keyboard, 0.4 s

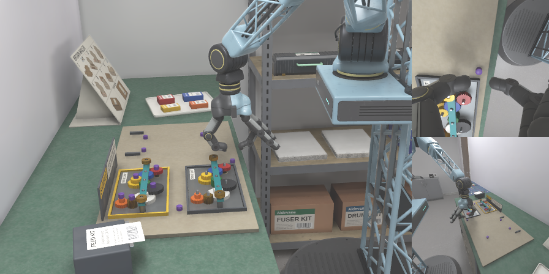R 60 582 1352, 3 100 1, 99 -3 10, 31, tips 0 -29 157, 30 124 158, 0 26 160, -30 121 160. Base. Camera 639, -1 37 93, 100 3 0

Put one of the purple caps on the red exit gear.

> f3 x1
